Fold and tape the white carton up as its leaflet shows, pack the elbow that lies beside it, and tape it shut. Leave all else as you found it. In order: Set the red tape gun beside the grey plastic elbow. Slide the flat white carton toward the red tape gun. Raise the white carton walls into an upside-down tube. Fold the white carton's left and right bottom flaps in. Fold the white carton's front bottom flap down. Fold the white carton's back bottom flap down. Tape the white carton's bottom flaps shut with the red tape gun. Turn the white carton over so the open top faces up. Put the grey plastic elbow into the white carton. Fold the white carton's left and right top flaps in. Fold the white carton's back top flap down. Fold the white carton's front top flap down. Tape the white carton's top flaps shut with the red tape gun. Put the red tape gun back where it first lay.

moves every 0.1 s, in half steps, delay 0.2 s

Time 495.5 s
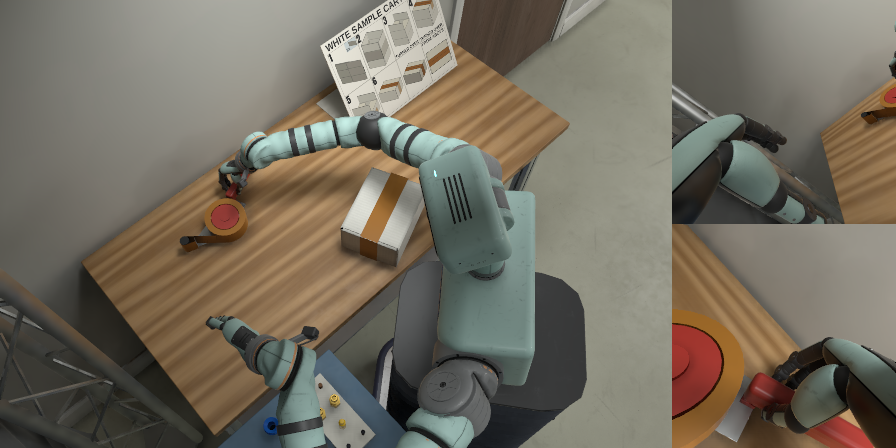C560 R420843476494597478415507553017t511523605i521551605m503553605e517789480 L447766345471594520578535447078t513506605i518416606m503415606e497752254

R487502504t509527489i495482492
hold
hold
Ri502483494
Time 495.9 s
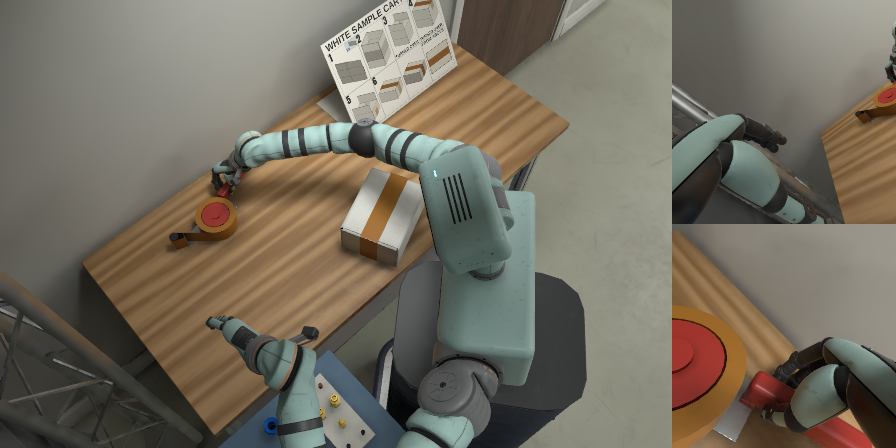C560 R415846477492596474415507552017t512523604i519552605m503553605e512790476 L447766345471594520578535447078t513506605i518416606m503415606e497752254

hold
R502494498
Rt503527489i503482493m501496498
hold
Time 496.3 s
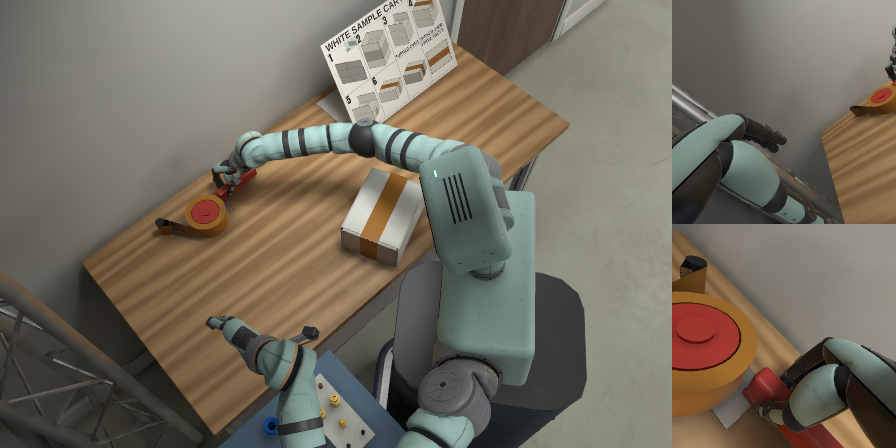C560 R415846478491596475415506553016t516523605i514552605m503551605e513790476 L447766345471594520578535447078t513506605i518416606m503415606e497752254

Rt501526489i501481492
hold
hold
Rt500514496i499490497m500498499
